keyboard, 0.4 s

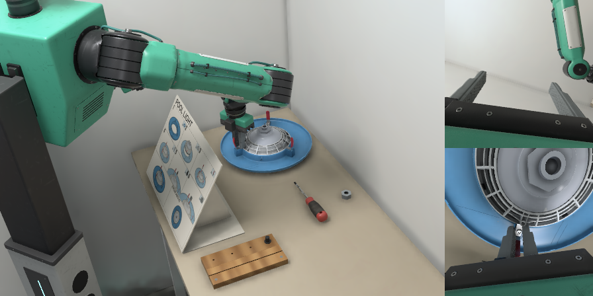R -62 1154 1646, 1 100 -1, 74 -1 -67, 13. L -298 796 1609, 95 -27 14, 27 96 2, 110. Base. Camera 1202, -6 58 81, 99 10 0

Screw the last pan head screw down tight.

R> d1 s1 e13 x3
